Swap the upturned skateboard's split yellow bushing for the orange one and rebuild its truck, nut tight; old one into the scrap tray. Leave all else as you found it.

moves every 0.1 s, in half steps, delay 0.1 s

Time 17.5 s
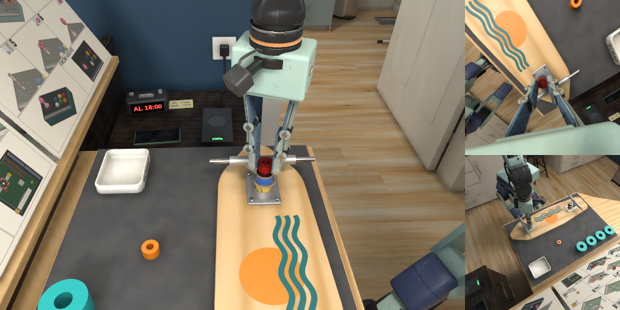C540 R509591356500600500401500515023e588483354

R500500500500396500500
R500500500500394500500e506508529
R501500502498398501500
R501500502498398501500
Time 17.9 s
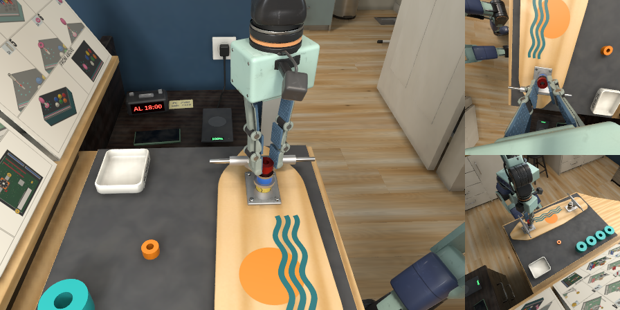C540 R509591356500600500420500439023e589485360

R500500500500398500500
R500500500500398500500
R500500500500404500500e505522555
R501498502500438500500e505524555
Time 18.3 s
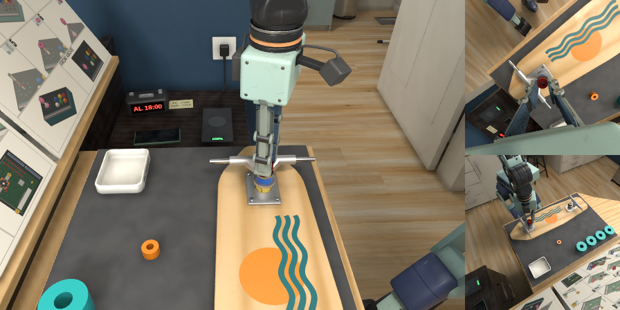C540 R509591356500600500485500401023e590488368

R501498502498476501512
R501500502498494501500e502510520
R500500500500504500500e501512521
R500500500500542500500e500504504
